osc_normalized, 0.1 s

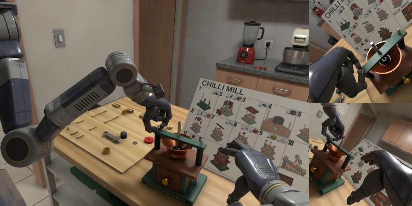R 580 -141 1034, 5 66 -75, 26 72 64, 96, tips 15 -12 123, 21 106 124, 4 106 125, -13 107 122, -28 104 102. L 483 75 1043, 1 -3 -100, -91 -42 0, 5, tips 17 -32 106, 18 -61 108, 6 -44 64, -10 -42 57, -22 -41 53. Base. Camera 269 -473 1392, 31 86 -40, 94 -33 3

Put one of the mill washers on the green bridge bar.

[0.000, 0.000, 0.000, 0.000, 0.000, 0.000, -1.00, 0.000, 0.000, 0.000, 0.000, 0.000, 0.000, 0.000, 0.000, 0.000, 0.000, 0.000, 0.000, 0.000, 0.000, 0.000, 0.000, 0.000, 0.000, 0.000, 0.000, 0.000, 0.83, -0.002, 0.013, 0.003, 0.000, -0.013, 0.000, 0.000, 0.000, 0.000, 0.000, 0.000, 0.000, 0.000, 0.000, 0.000, 0.000, 0.000, 0.000]
